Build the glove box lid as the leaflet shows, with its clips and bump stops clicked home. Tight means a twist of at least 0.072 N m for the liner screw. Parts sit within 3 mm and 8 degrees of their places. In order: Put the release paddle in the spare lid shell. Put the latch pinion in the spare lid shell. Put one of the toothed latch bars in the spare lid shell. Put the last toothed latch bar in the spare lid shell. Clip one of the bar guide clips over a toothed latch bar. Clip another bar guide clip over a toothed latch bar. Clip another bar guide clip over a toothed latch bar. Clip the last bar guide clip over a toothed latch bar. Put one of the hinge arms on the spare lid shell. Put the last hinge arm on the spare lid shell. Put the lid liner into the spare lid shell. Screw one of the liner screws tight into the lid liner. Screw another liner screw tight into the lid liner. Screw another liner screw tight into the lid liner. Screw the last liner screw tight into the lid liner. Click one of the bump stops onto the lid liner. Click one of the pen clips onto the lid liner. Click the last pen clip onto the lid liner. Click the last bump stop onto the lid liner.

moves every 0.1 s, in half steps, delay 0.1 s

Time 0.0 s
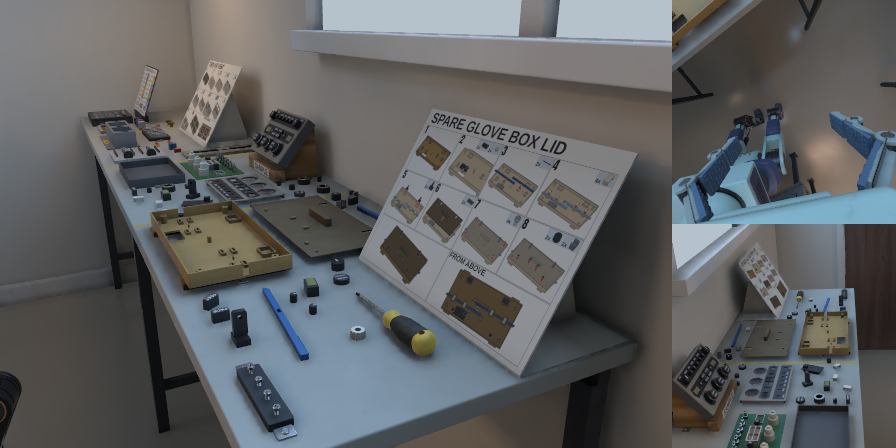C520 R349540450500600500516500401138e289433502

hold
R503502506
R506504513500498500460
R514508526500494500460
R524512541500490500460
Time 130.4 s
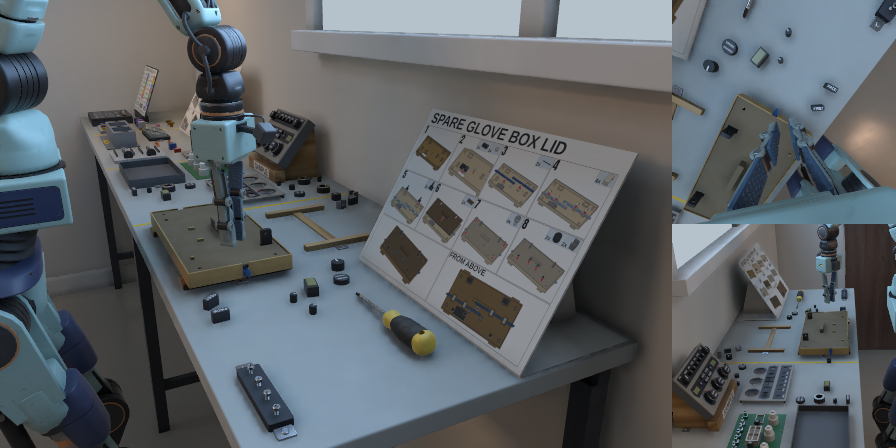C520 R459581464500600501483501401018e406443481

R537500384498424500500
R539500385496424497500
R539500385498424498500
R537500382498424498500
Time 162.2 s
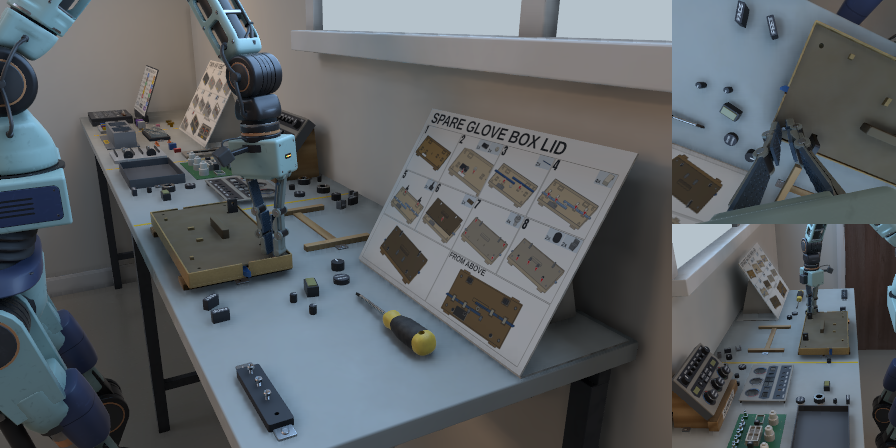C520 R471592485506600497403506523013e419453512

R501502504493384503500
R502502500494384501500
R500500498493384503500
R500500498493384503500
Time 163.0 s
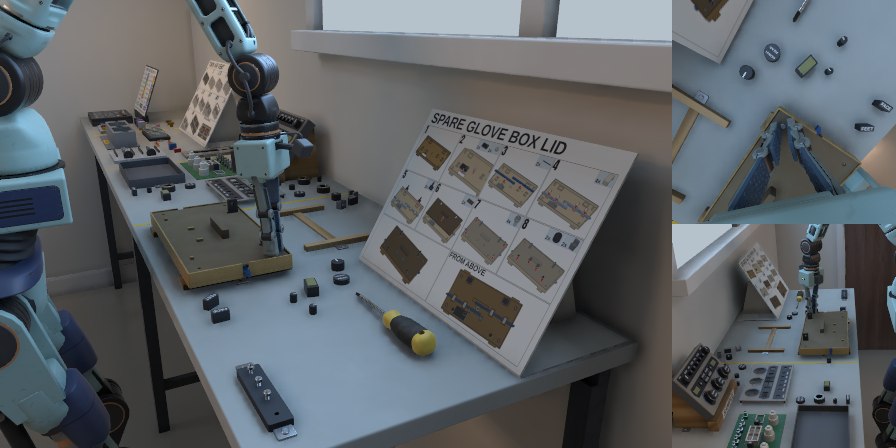C520 R471592485506600497497497400013e418450495

R500502502494384501500
R500500502493384503500
R500500500493386503500
R502502498493386503500
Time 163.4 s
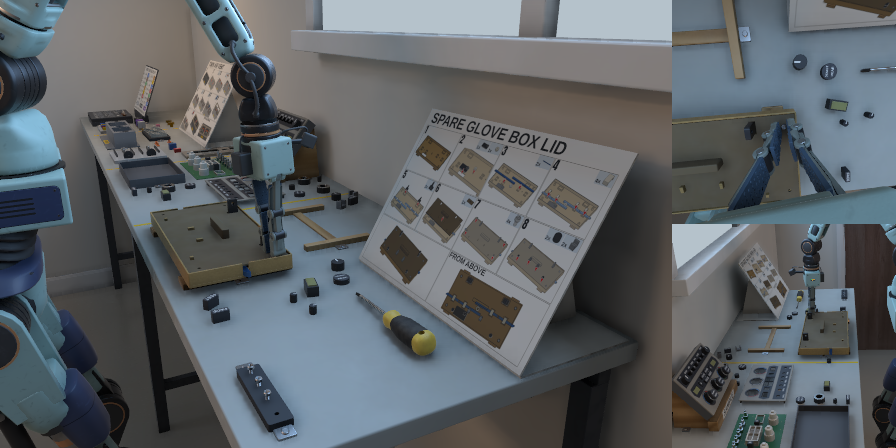C520 R471592485506600497576494435013e417449487

R500502498493384503500
R500502500493384503500
R500502500493384503500
R500500500493384503500
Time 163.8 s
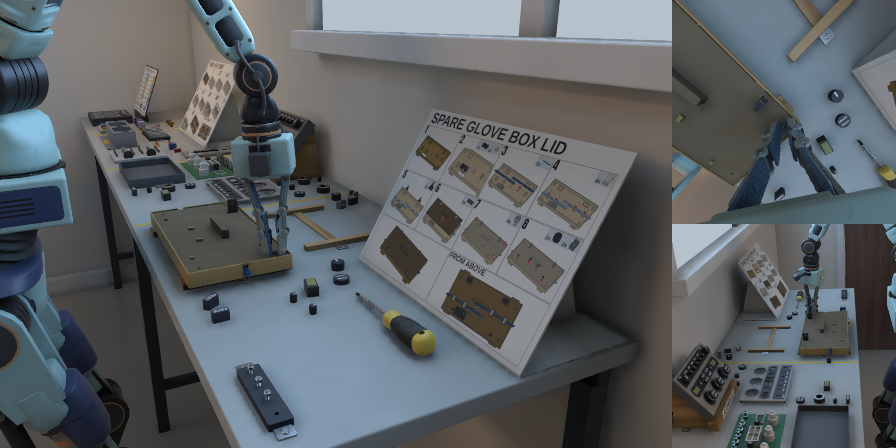C520 R472592485506600497598495517013e417451478

R500500500494386501500
R500502500494394501500
R500504500494412501500
R502506500498446502500
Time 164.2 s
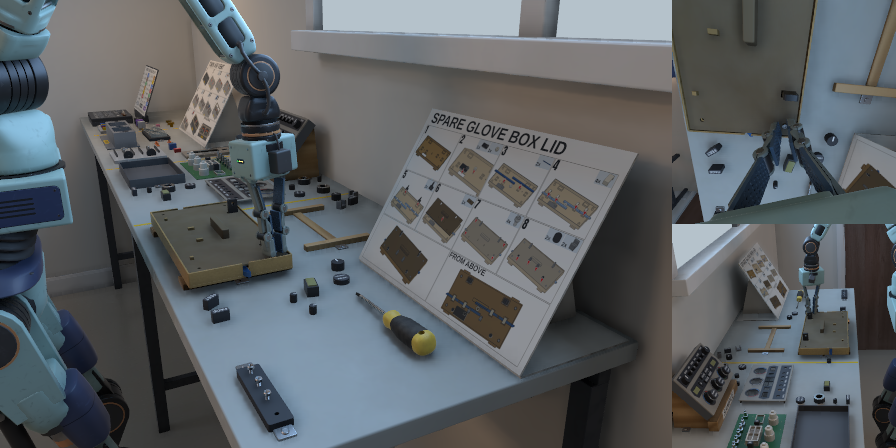C520 R472592485506600497555499584013e417452471

R500506500500482502500
hold
hold
R502506500502502500495
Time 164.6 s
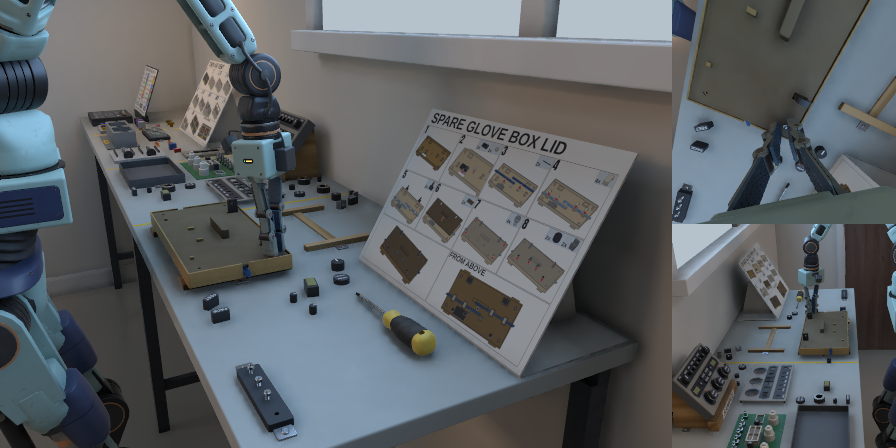C520 R472592485506600497540501591013e417452470

hold
hold
hold
R498504498502522498497
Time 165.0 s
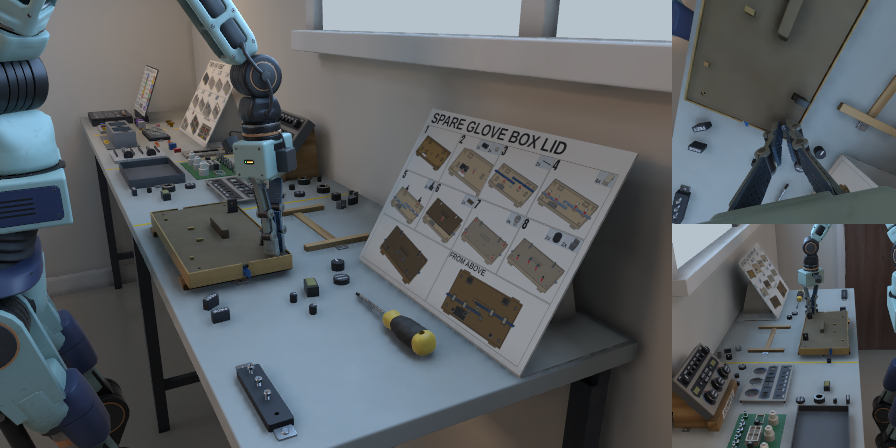C520 R472592485506600497540500592008e417453470

R498504498504560499500
R498504500504590499500
R498504500506608499500
R498504500508618499500
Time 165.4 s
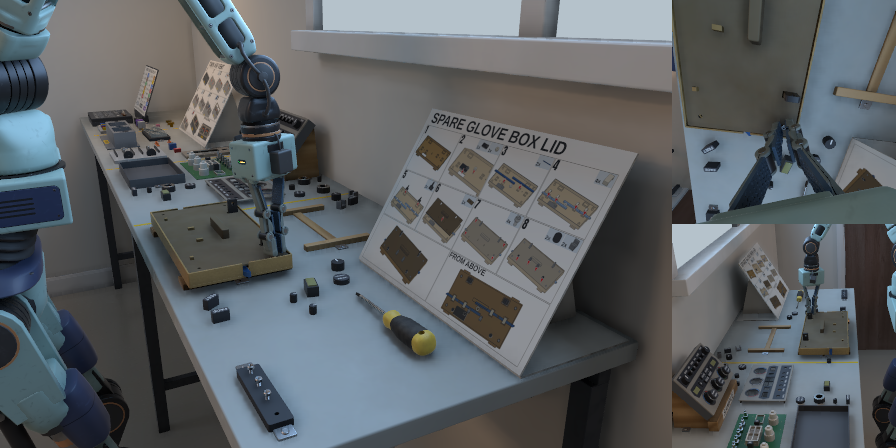C520 R472592485506600497578497563008e417451476

R498504500509622497500
R498504500507620497500
R500504500506622499500
R500504500506620499500
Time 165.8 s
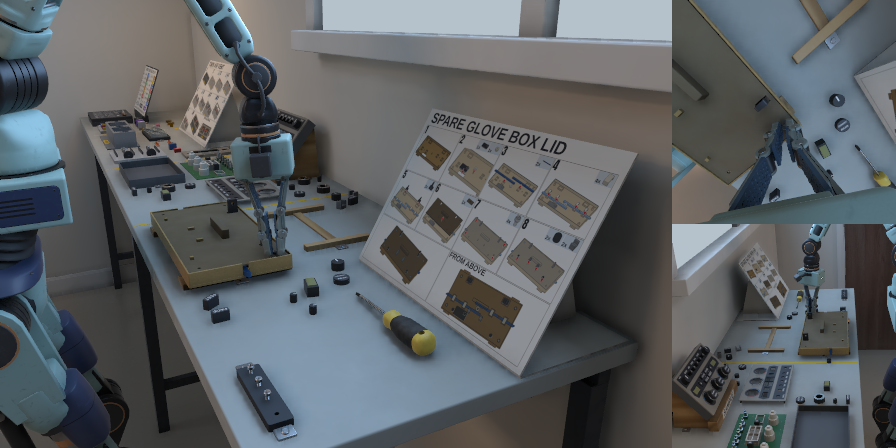C520 R472592485506600498598493479008e418450484

R500504500507618497500
R500504500509622497500
R500504500509620497500
R500504500507620497500
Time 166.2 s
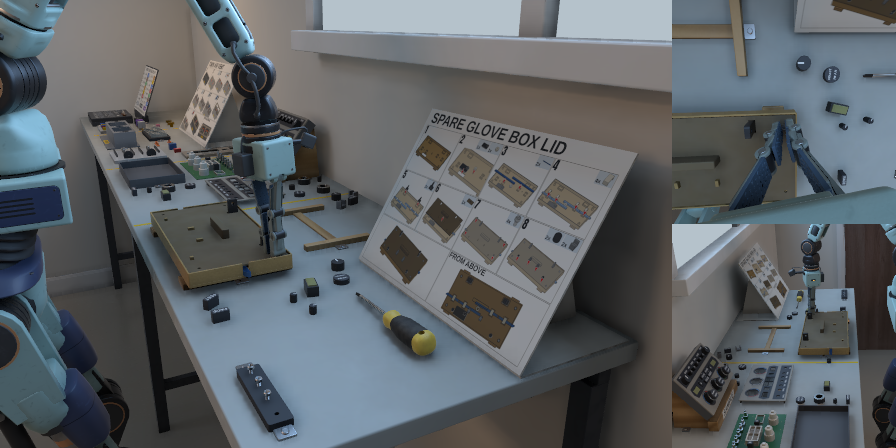C520 R472592485506600498545495411008e418450492

R500504498507620497500
R500504498507620497500
R500504498507622497500
R500504498507622497500
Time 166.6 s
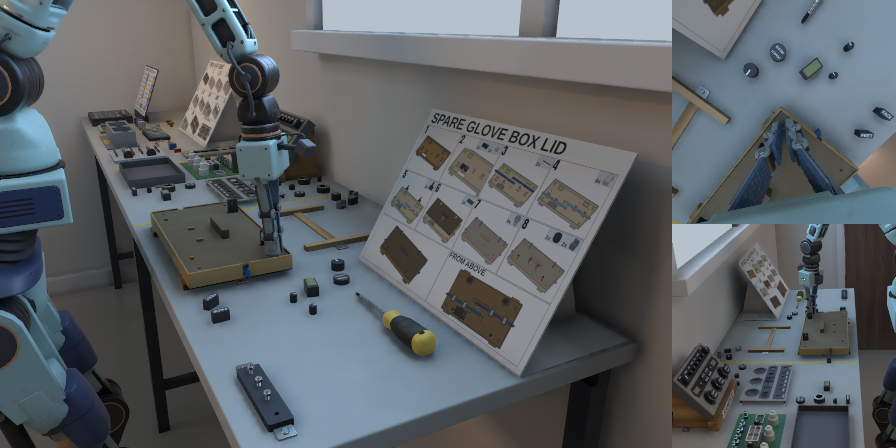C520 R472592485506600497460500408008e418451501

R500504498507618497500
R500504498507622497500
R500504498507622497500
R498504498507622497500
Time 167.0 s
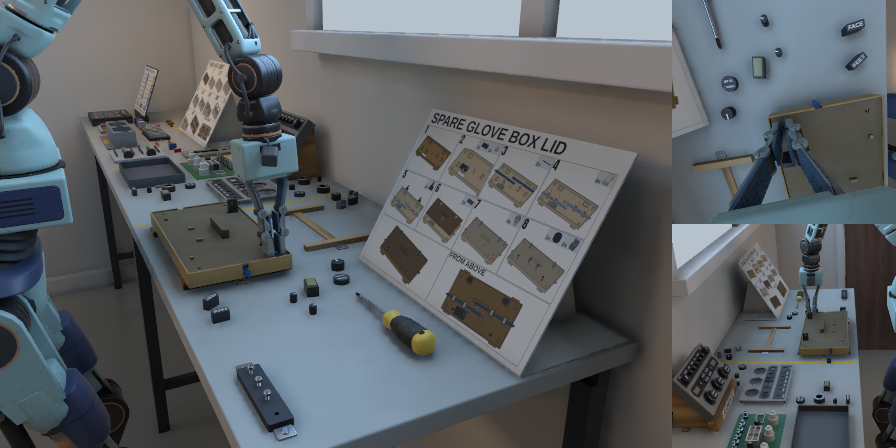C520 R472592486505600497404505473008e419453509

R498504498507618497500
R498504498507622497500
R498506498507620497500
R498506498507614497500
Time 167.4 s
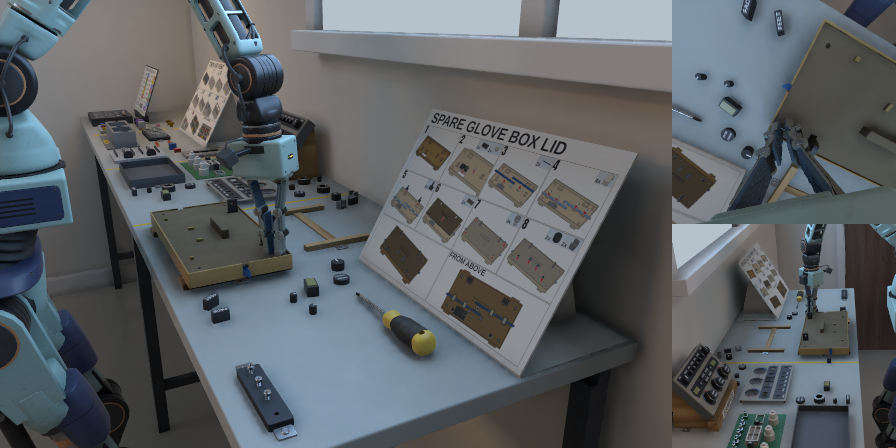C520 R472592486506600498418506557008e419456518

R498506498505606497500
R498504498502578498505e502522541
R498502498500538500500
R498502498498492500500
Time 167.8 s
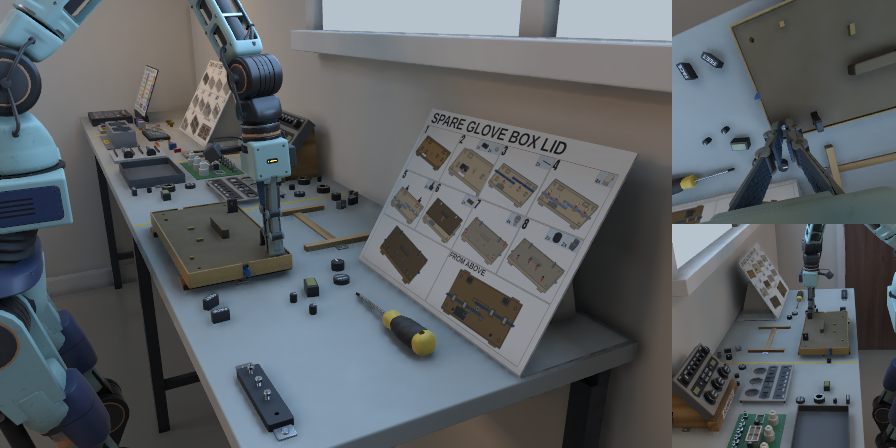C520 R472592485506600498468504595009e419459525

R500502500498450500500
R500502500496420501500
R498502498493402503500
R500502498492394501500
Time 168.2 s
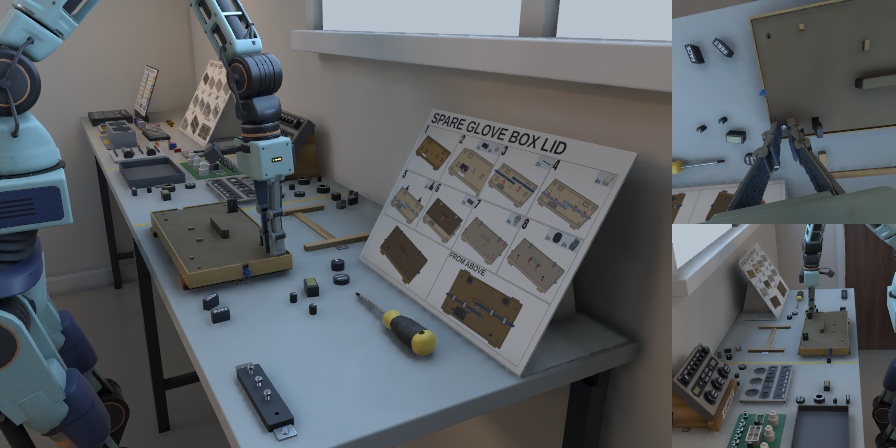C520 R471592486506600498431505573013e419456519

R502502498494390501500
R504504503493390503500
R504504503493392503500
R502502502495392503500
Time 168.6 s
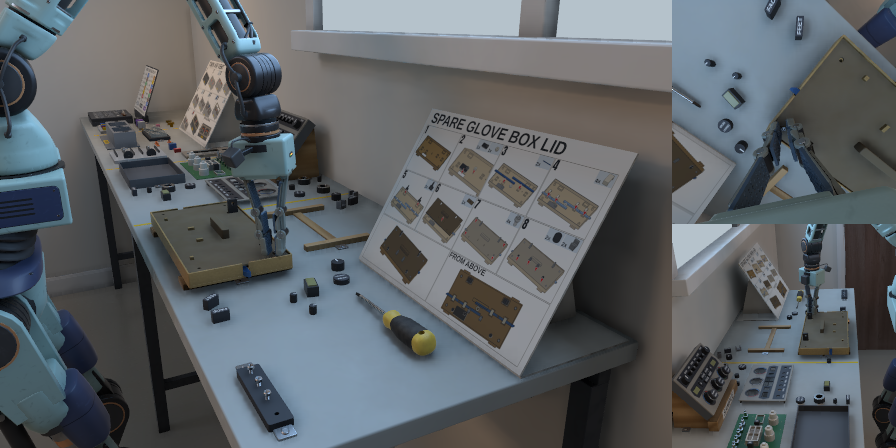C520 R471592485506600497400506498013e418453511

R502500498496390501500
R502500498494390501500
R500502500494392501500
R500500500493390503500
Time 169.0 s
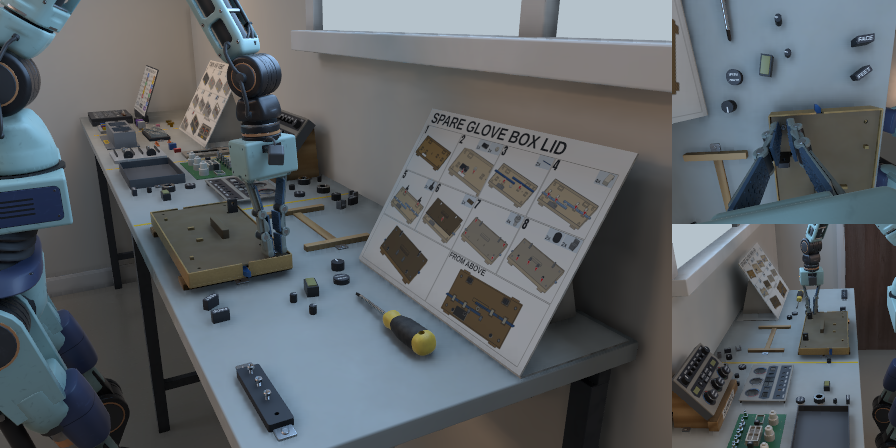C520 R471592485506600497434502425013e418451502

R500500498493392503500
R504500499494392501500
R504502499494392501500
R502502500493390503500
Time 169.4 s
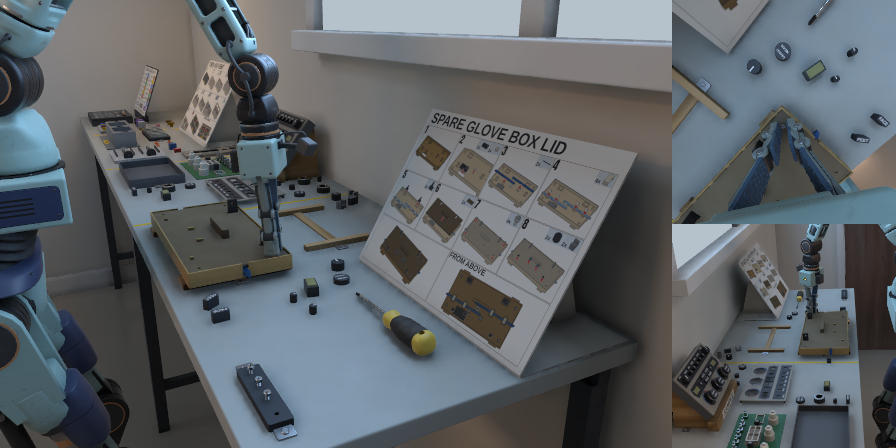C520 R471592485506600497511497401013e418450494

R500502500493392503500
R500500500493390503500
R500500498493392503500
R502502500493392503500
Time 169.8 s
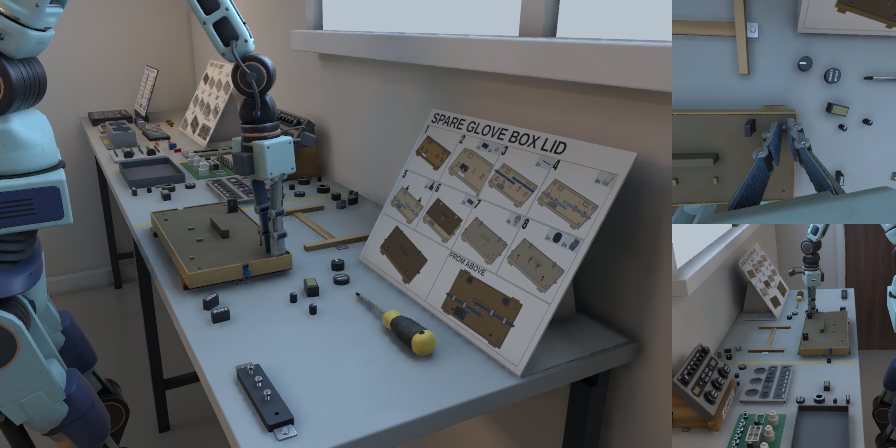C520 R471592485506600497581494441013e417450487

R502502500494392501500
R500502500494390501500
R500502500493390503500
R500502500493396503500
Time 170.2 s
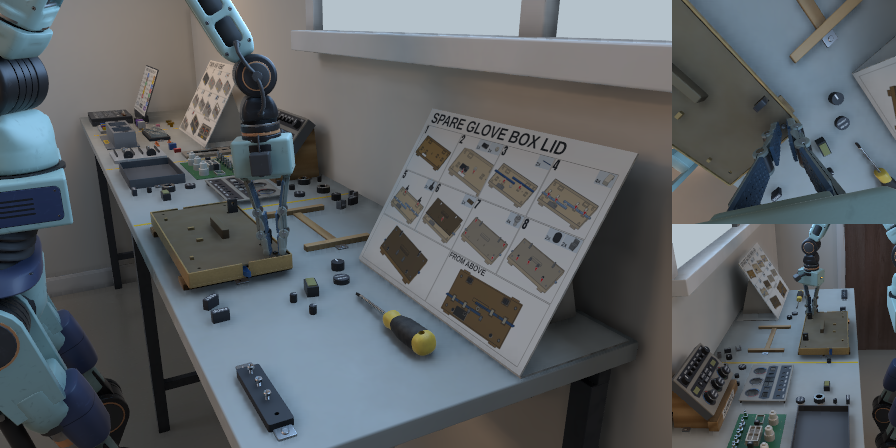C520 R472592485506600497598494520013e417450479

R500504500495406503500
R498504500498432502500
R500504498498468500500
hold
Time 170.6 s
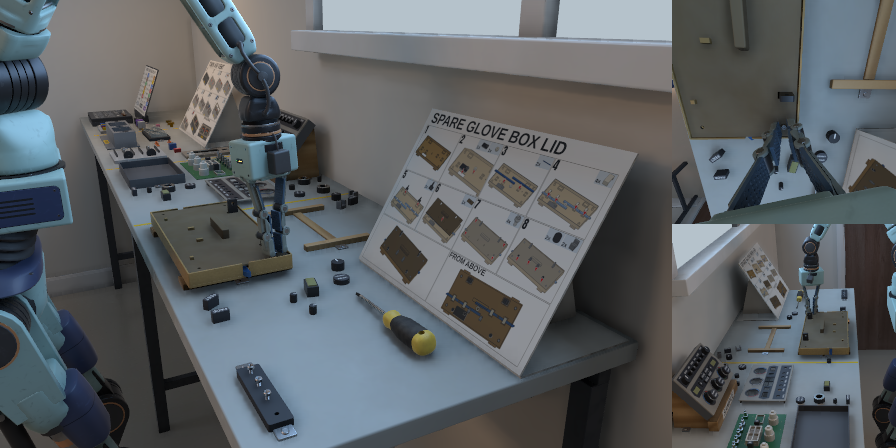C520 R472592485506600498570497572013e417452474

hold
hold
R498504498500502500495
hold
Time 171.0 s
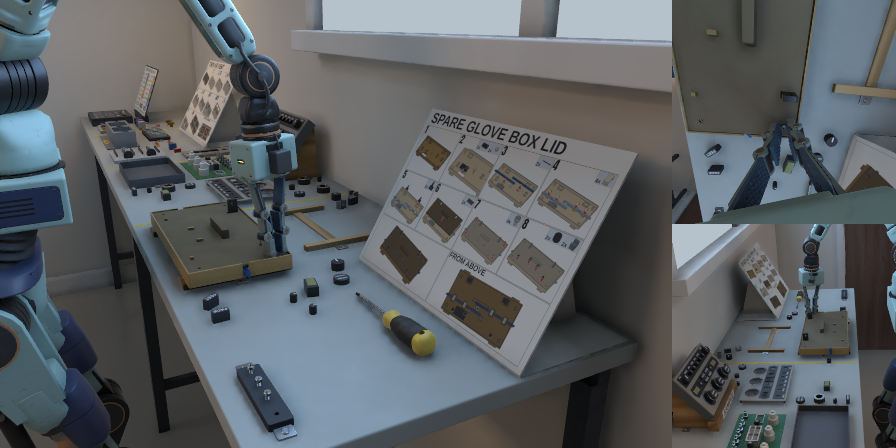C520 R472592485506600497568497573011e417452474

R500504500
hold
R498504500502522500500
R498504498504556501497
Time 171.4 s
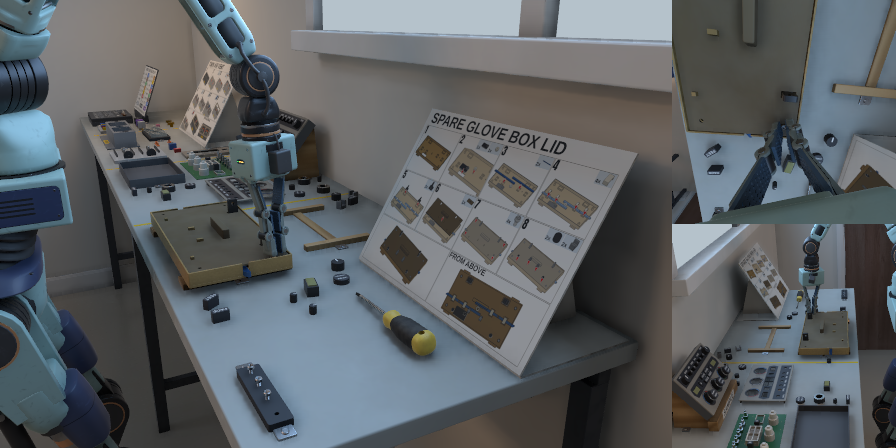C520 R472592485507600498572497569008e417451474

R498504500504586499500
R498504500504602499500
R498504500506610499500
R498504500509614497500
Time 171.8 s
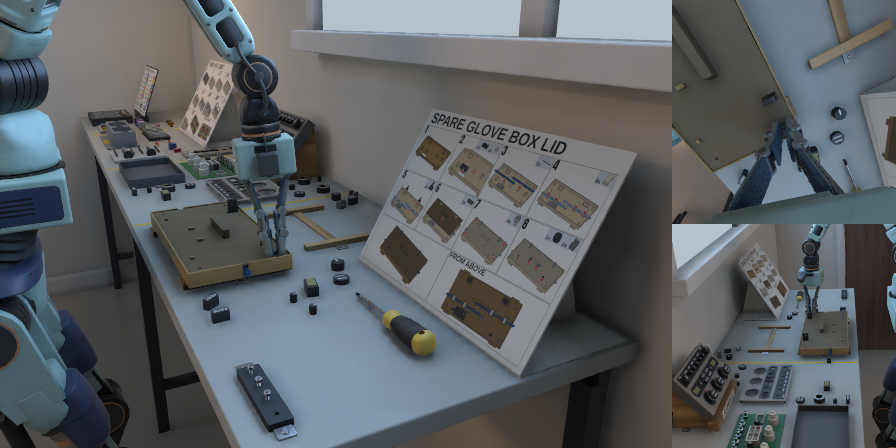C520 R472592485506600497600494506008e418450481

R498504500507614497500
R498504500506614499500
R500504500506614499500
R500504498507614497500
